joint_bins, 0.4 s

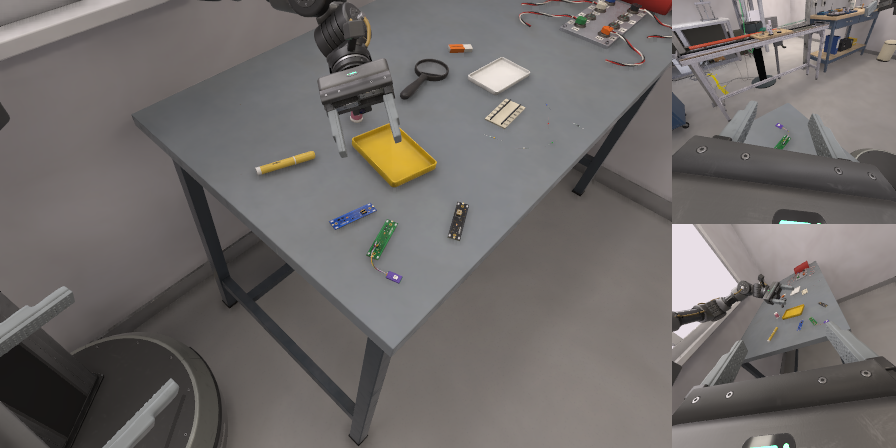R joints 24 56 -33 143 -28 -12 -94, 407 -113 264, 41 90 -15, 85 -44 -28, 110. L joints 50 56 -50 86 -44 34 -150, 597 276 184, 31 -91 -29, -93 -22 -29, 72. Torso joints 789. Camera 604 -236 618, -6 62 -78, 99 13 2

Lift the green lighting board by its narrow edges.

128 128 128 129 128 127 128 255 209 73 14 18 91 188 78 167 128
